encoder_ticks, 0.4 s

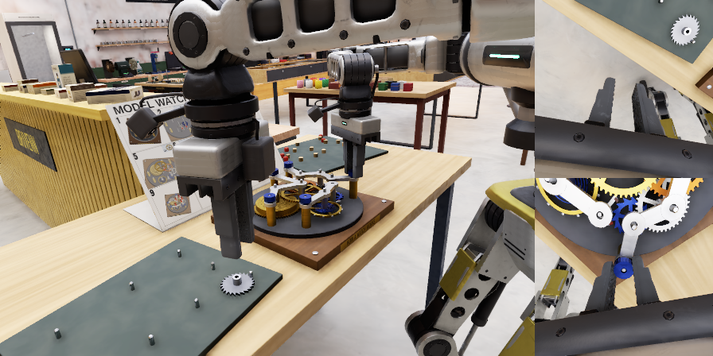R joints 87 40 -90 127 -93 90 -114, 328 -113 95, 0 0 -100, 36 -93 0, 21. L joints 109 37 -113 70 -72 86 5, 548 265 167, 0 0 -100, -40 -92 0, 22. Torso joints 424. Base. Camera 506 600 363, 1 -93 -36, -100 1 -7
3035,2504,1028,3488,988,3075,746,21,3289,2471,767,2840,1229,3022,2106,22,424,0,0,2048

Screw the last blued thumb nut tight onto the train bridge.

3035,2505,1028,3489,988,3075,752,36,3289,2471,767,2840,1229,3022,2106,22,424,0,0,2048
